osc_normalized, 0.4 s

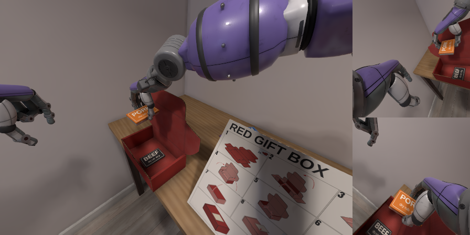R 545 155 243, 11 11 -99, 57 81 15, 51, tips 15 12 124, 20 78 126, 4 78 126, -12 79 121. L 383 336 284, 14 2 -99, -97 -18 -14, 30, tips 15 -16 125, 15 -78 126, 6 -43 74, -10 -40 66. Base. Head 6 34. Camera 186 9 471, 82 8 -56, 10 -100 0

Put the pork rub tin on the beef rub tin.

[-0.025, -0.042, -0.578, -0.098, 0.066, -0.182, 0.23, 0.000, 0.000, 0.000, 0.000, 0.000, 0.000, 0.000, 0.000, 0.000, 0.000, 0.000, 0.000, 0.000, 0.000, 0.000, 0.000, 0.000, 0.000, 0.38, 0.000, 0.000, 0.000, 0.000, 0.000, 0.000, 0.000, 0.000, 0.000, 0.000, 0.000, 0.000, 0.000, 0.000, 0.000, 0.000, 0.000]
